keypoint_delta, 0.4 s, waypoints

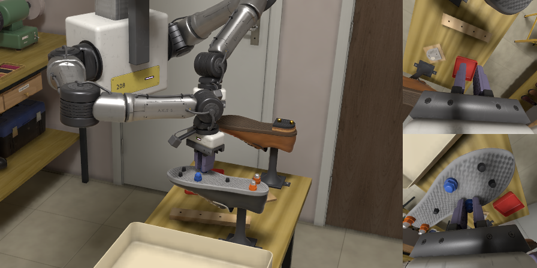R 34 783 1513, -1 100 -1, -72 0 70, 15. L 45 733 1683, 0 96 -27, -100 0 -1, 18. Base. Camera 1004, 1 42 91, 100 -3 0

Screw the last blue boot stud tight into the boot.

R501499501504500484499500518 L500500500501501501501501501 B500500500
